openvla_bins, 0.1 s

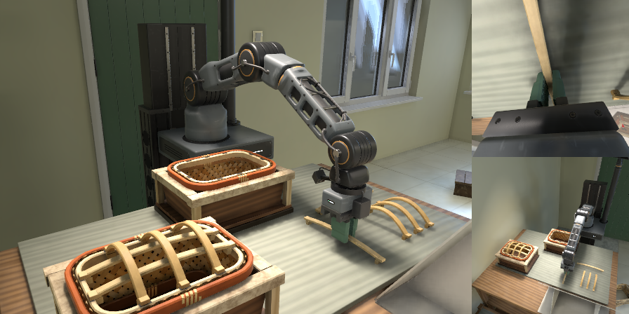R 231 163 815, 0 95 32, 83 -18 53, 11. Base. Camera 455, 0 -95 -32

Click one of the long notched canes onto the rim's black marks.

128 121 126 128 128 128 0 128 128 128
